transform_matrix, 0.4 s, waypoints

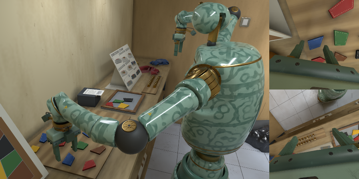R 307 -362 311, 0 0 -100, 0 100 0, 110. L 500 478 49, 0 0 -100, -26 -97 0, 61. Base. Camera 31 909 585, 38 -83 -40, -90 -43 4
right matrix: -1.000 0.000 0.000 0.307 0.000 1.000 0.000 -0.362 0.000 0.000 -1.000 0.311; gripper: 0.110
left matrix: 0.966 -0.258 -0.003 0.500 -0.258 -0.966 0.001 0.478 -0.003 0.000 -1.000 0.049; gripper: 0.061
base: 0.000 0.000 0.000

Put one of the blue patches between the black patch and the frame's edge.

right matrix: -1.000 0.000 0.000 0.307 0.000 1.000 0.000 -0.363 0.000 0.000 -1.000 0.311
left matrix: 0.966 -0.258 -0.003 0.500 -0.258 -0.966 0.001 0.477 -0.004 0.000 -1.000 0.025
